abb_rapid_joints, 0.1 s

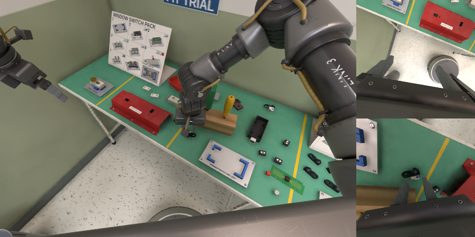R joints 106 3 -134 108 -48 -4 -162, 488 -95 46, 14 -2 -99, 14 99 0, 35. L joints 130 49 -121 111 -72 15 119, 523 353 274, 21 -6 -98, -51 -86 -6, 110. Torso joints 719. Base. Head -6 53. Camera 124 -8 607, 60 -7 -80, -11 -99 0
T_ROB_R: MoveAbsJ [106.4,3.0,-133.6,107.8,-47.5,-3.7,-162.1], vmax, fine, tool0;
T_ROB_R: g_MoveTo 34.8;
T_ROB_L: MoveAbsJ [130.1,48.9,-120.8,111.1,-72.3,15.2,118.9], vmax, fine, tool0;
T_ROB_L: g_MoveTo 110.0;
Set_torso [719.3];
Set_base [0.0,0.0,0.0];
Set_head [-6.4,53.0];

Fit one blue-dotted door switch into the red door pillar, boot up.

T_ROB_R: MoveAbsJ [104.1,3.0,-134.5,106.4,-46.6,-5.3,-163.3], vmax, fine, tool0;
T_ROB_L: MoveAbsJ [130.1,48.9,-120.8,111.2,-72.3,15.1,118.9], vmax, fine, tool0;
